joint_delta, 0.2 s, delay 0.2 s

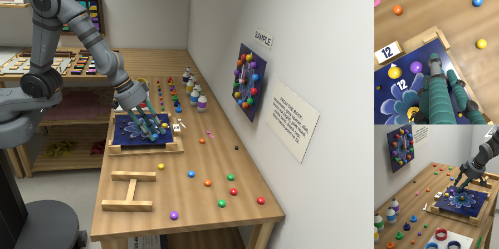R joints -10 27 12 135 12 3 -45, 603 -83 55, 50 -14 -86, 18 -95 26, 38. Torso joints 643. Camera 551 -884 591, 18 83 -52, 98 -17 6

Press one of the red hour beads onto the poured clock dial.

R481547493440457574493504
